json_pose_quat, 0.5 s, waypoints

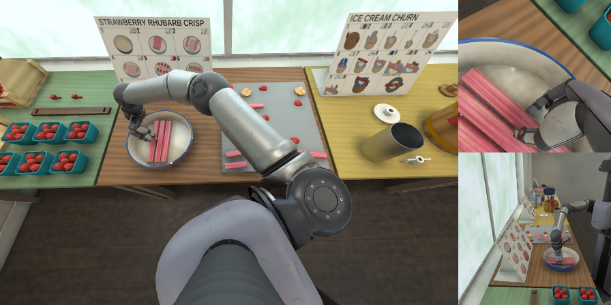R 506 130 29, -33 -32 -89, 36 83 -43, 14, tips 13 21 105, 13 57 106, 6 38 53, -8 36 47. Base. Head -26 67. Camera 104 -26 580, 35 -17 -92, -44 -90 0
{"arm": {"position": [0.506, 0.130, 0.029], "rotation": [0.128, -0.216, -0.947, 0.198], "gripper": 0.014, "thumb": [0.013, 0.021, 0.105], "index": [0.013, 0.057, 0.106], "middle": [0.006, 0.038, 0.053], "ring": [-0.008, 0.036, 0.047]}, "base": [0.000, 0.000, 0.000], "head": [-0.454, 1.169]}

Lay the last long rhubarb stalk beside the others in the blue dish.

{"arm": {"position": [0.488, 0.104, 0.071], "rotation": [0.128, -0.137, -0.967, 0.170], "gripper": 0.020, "thumb": [0.013, 0.017, 0.105], "index": [0.013, 0.062, 0.106], "middle": [0.006, 0.037, 0.060], "ring": [-0.008, 0.034, 0.054]}, "head": [-0.454, 1.167]}
